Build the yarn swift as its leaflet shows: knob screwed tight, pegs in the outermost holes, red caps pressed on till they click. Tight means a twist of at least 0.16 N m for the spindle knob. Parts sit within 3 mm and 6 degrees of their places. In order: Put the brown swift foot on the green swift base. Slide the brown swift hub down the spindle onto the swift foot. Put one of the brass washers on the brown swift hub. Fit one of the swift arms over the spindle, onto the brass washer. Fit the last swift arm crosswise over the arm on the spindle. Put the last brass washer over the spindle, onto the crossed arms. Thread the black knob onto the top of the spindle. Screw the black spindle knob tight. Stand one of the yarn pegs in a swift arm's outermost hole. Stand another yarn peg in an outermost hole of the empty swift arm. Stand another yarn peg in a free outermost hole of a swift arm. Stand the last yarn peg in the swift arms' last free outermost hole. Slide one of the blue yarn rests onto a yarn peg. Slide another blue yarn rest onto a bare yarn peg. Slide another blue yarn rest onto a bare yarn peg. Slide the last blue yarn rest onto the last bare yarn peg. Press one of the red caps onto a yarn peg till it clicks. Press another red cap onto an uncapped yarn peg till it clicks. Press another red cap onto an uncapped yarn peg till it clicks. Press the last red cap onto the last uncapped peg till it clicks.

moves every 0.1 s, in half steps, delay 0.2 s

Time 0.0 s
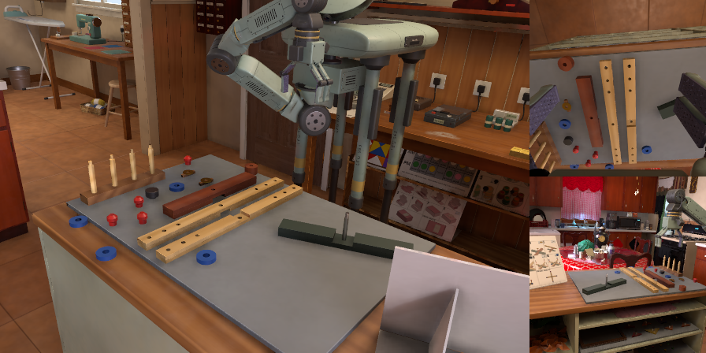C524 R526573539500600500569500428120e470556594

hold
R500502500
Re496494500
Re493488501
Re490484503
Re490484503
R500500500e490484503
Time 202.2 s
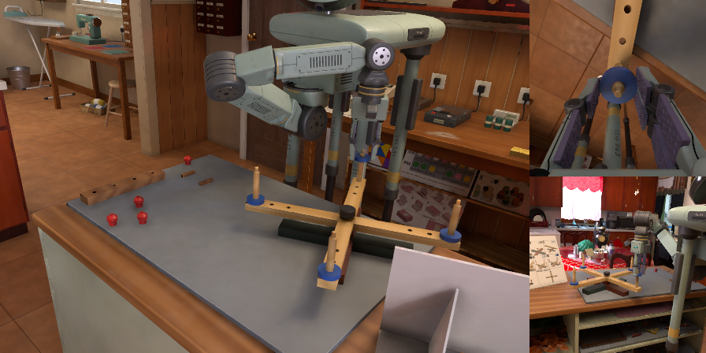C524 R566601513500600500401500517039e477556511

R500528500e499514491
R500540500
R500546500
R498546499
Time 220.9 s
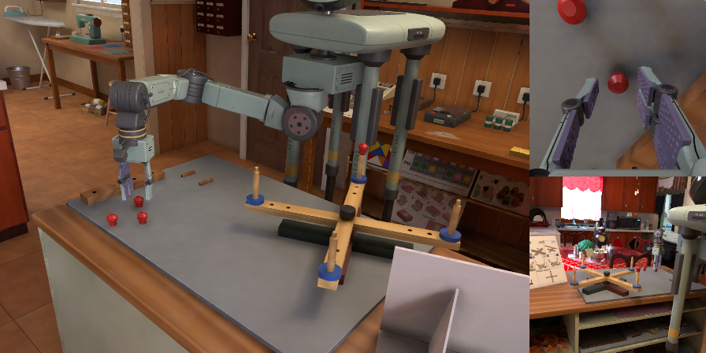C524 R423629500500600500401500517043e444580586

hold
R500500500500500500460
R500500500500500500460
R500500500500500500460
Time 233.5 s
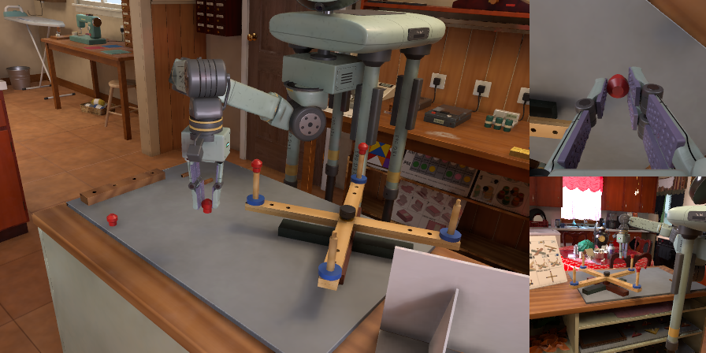C524 R475605449500600501401500517023e454563537

R587466440
R589468441
R589466441
R590466439
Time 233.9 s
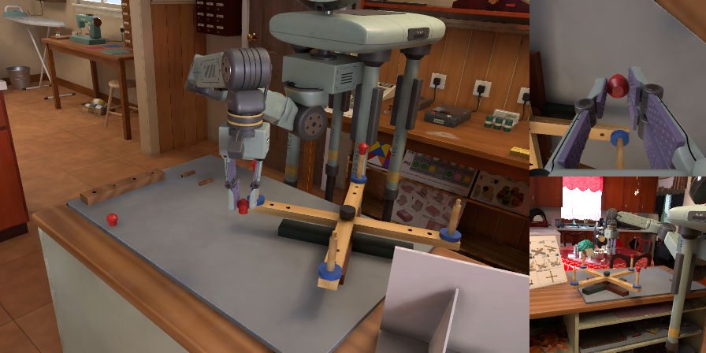C524 R494597436500600501401500517023e465559521

R587468440
R587470440
R589474441
R582482447
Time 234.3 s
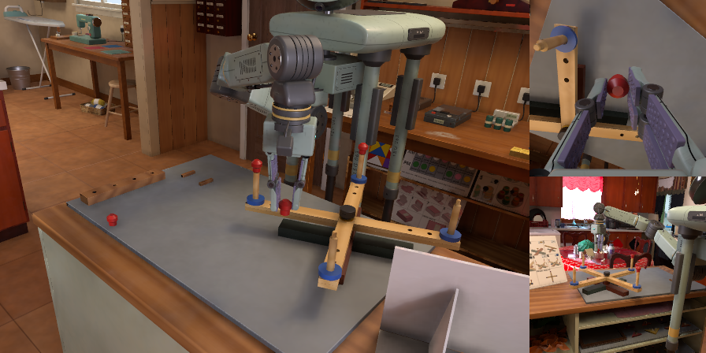C524 R513590423500600501401500517023e482556506

R566494455
R543506470
R525514482
R507510492
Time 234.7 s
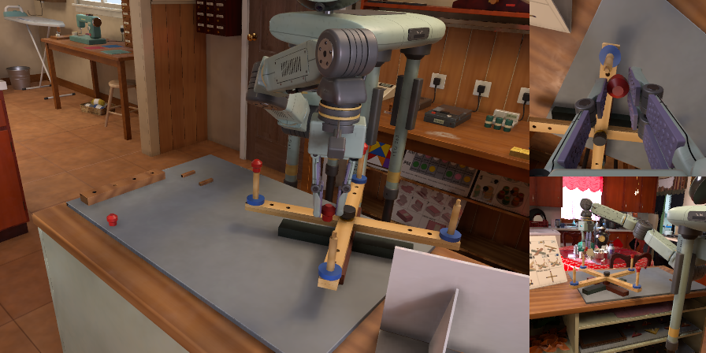C524 R530587412500600501401500517023e503557494

hold
hold
hold
R500506500
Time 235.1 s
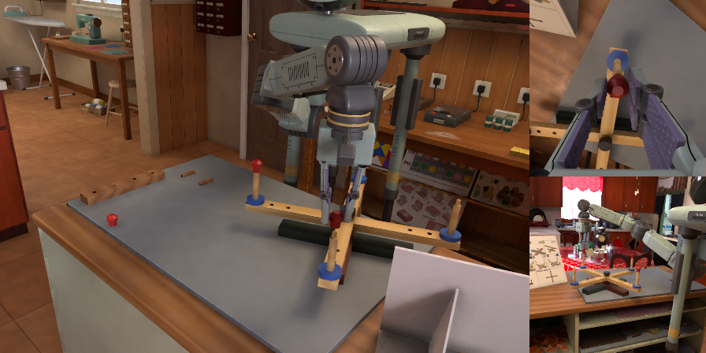C524 R532589411500600500401500517023e506558492

R502512501
R502520501
R502526501
R500528500
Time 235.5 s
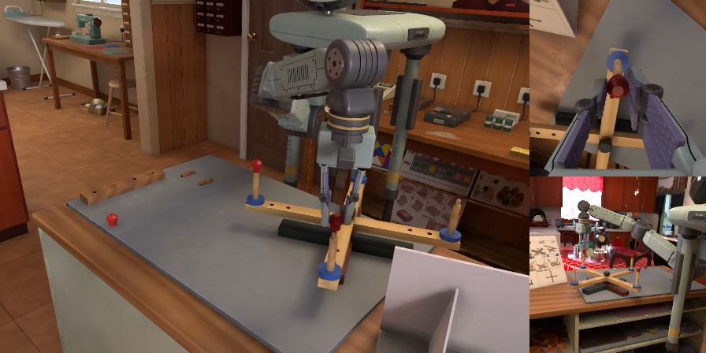C524 R532590411500600500401500517023e506558492

R498528499
R498522499
R500516500
hold
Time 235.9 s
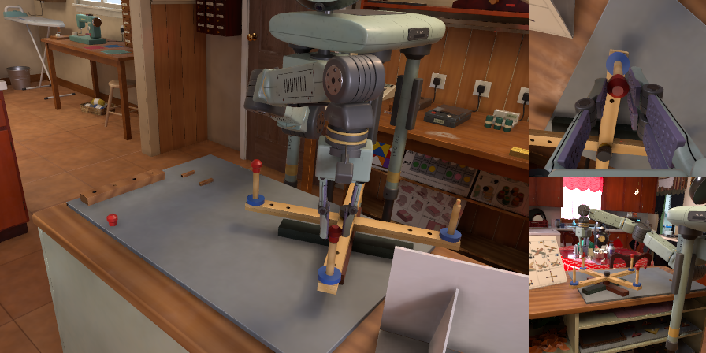C524 R532596411500600500401500517023e502561492

hold
hold
R500492500
R498484499
R500482500
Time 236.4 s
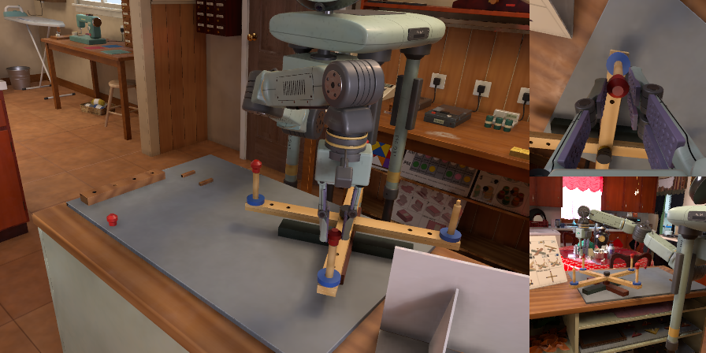C524 R532597411500600500401500517023e501561492

R500486500
hold
R500498500500500500515
hold
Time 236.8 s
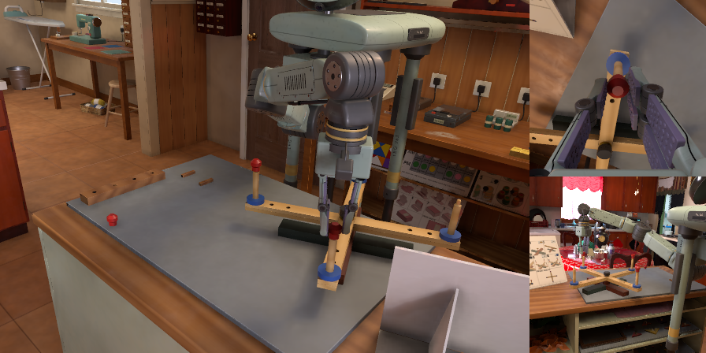C524 R532594411500600500401500517023e503560492

hold
hold
hold
hold
